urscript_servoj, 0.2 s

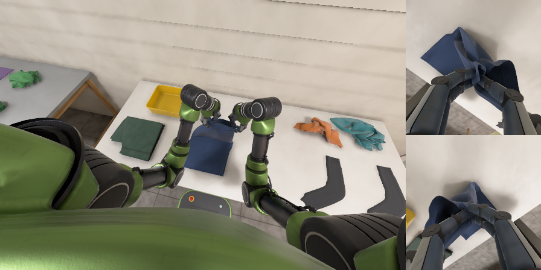R joints -16 13 130 21 -105 160, 480 -64 1036, 2 2 -100, -66 -75 -3, 0, tips 0 -14 143, 12 -1 144, -12 1 145. L joints -16 13 130 22 -104 161, 480 64 1036, 2 -3 -100, 67 -74 3, 0, tips 0 13 143, 12 -4 144, -12 -5 146. Torso joints 623. Base. Camera 98 15 1610, 47 11 -88, 22 -97 0
servoj([-0.2802, 0.2309, 2.2614, 0.3742, -1.8268, 2.7968]) # right
rq_move(255) # right
set_thumb([0.000, -0.014, 0.143]) # right
set_index([0.012, -0.001, 0.144]) # right
set_middle([-0.012, 0.001, 0.145]) # right
servoj([-0.2774, 0.2262, 2.2665, 0.3760, -1.8219, 2.8056]) # left
rq_move(255) # left
set_thumb([0.000, 0.013, 0.143]) # left
set_index([0.012, -0.004, 0.144]) # left
set_middle([-0.012, -0.005, 0.146]) # left
set_torso([0.623])
set_base([0.000, 0.000, 0.0000])

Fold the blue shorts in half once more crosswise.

servoj([-0.2843, 0.1433, 2.3428, 0.4054, -1.8068, 2.7818]) # right
rq_move(254) # right
set_thumb([0.000, -0.003, 0.139]) # right
set_index([0.012, -0.009, 0.141]) # right
set_middle([-0.012, -0.007, 0.141]) # right
servoj([-0.2882, 0.1424, 2.3460, 0.3989, -1.8062, 2.7927]) # left
rq_move(254) # left
set_thumb([0.000, 0.001, 0.138]) # left
set_index([0.012, 0.003, 0.141]) # left
set_middle([-0.012, 0.005, 0.141]) # left
set_base([0.000, 0.000, -0.0002])
